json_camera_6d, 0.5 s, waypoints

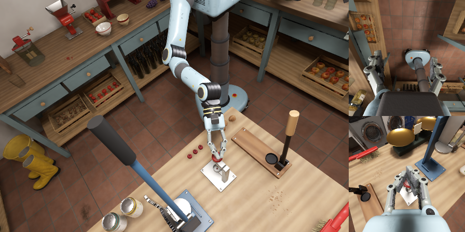R 159 141 700, 15 99 -4, -98 15 11, 0. L 844 -395 934, 18 53 83, -76 61 -23, 104. Camera 1811, -18 -53 -83
{"right": {"position": [0.159, 0.141, 0.700], "rotation": [-0.111, -0.021, -0.994, -0.983, 0.152, 0.107], "gripper": 0.000}, "left": {"position": [0.844, -0.395, 0.934], "rotation": [0.626, 0.586, -0.514, -0.759, 0.609, -0.230], "gripper": 0.104}}

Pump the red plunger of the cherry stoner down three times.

{"right": {"position": [0.144, 0.090, 0.640], "rotation": [-0.115, 0.005, -0.993, -0.981, 0.155, 0.115], "gripper": 0.035}, "left": {"position": [0.844, -0.395, 0.934], "rotation": [0.626, 0.587, -0.514, -0.759, 0.609, -0.229], "gripper": 0.104}}
